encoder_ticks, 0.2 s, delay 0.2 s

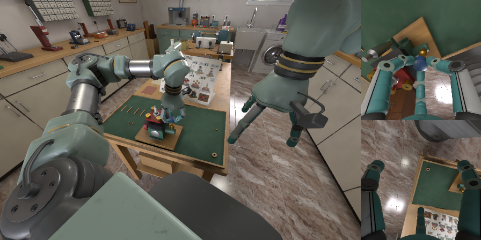R joints 112 14 -77 103 -110 127 139, 383 -4 292, 0 0 -100, 0 100 0, 142, tips 0 -82 147, 71 41 147, -71 41 147. L joints 103 57 -92 122 -126 124 -53, 405 298 152, 0 12 -99, 26 -96 -11, 25, tips 0 20 146, 18 -10 146, -17 -10 146. Torso joints 275. Base. Head 33 44. Camera 94 47 534, 60 39 -70, 55 -84 0
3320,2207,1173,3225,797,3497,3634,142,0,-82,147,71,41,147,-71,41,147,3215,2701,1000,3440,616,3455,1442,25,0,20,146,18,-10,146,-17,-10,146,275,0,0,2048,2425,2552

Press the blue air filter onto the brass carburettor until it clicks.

3320,2207,1173,3225,797,3497,3634,142,0,-82,147,71,41,147,-71,41,147,3186,2704,997,3450,603,3431,1462,10,0,10,141,5,-3,140,-5,-3,140,275,0,0,2048,2425,2552
